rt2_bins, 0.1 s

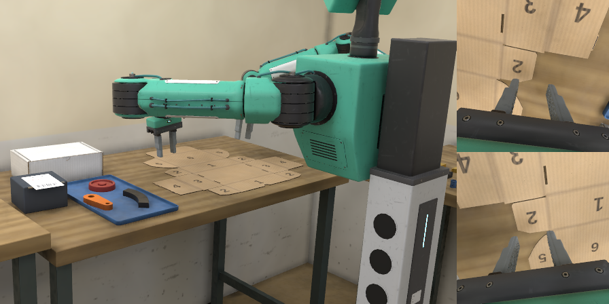R 650 -157 88, 1 12 -99, -2 99 12, 44. L 640 199 81, 0 -11 -99, -2 99 -11, 44. Base. Camera -840 1307 571, 71 -66 -25, -67 -74 5

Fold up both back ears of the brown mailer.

0 126 125 114 128 128 127 153 127 124 116 128 128 128 153 128 128 128
